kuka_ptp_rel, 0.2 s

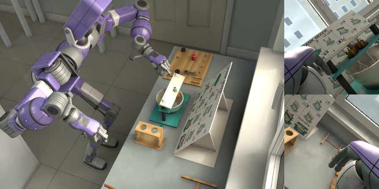R joints 148 99 -80 115 93 -86 12, 405 -429 253, 0 -1 -100, 100 8 0, 68, tips 15 5 125, 24 88 126, 6 88 125, -10 40 66. L joints 103 67 -86 142 4 -57 78, 505 120 112, 53 -16 -84, -78 31 -55, 39, tips 16 -12 114, 15 -88 124, 6 -44 74, -10 -41 66. Torso joints 308. Base. Camera 930 -969 1287, -31 59 -75, 92 38 -8

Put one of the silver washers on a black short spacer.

R: GRIP(67.6)
L: PTP_REL {A1 5.02, A2 4.28, A3 -0.96, A4 -2.93, A5 17.04, A6 6.11, A7 -11.02}
L: GRIP(25.6)
L: SET_thumb({thumb_x 0.5, thumb_y -7.1, thumb_z -0.9})
L: SET_index({index_x 1.0, index_y 6.5, index_z -9.9})
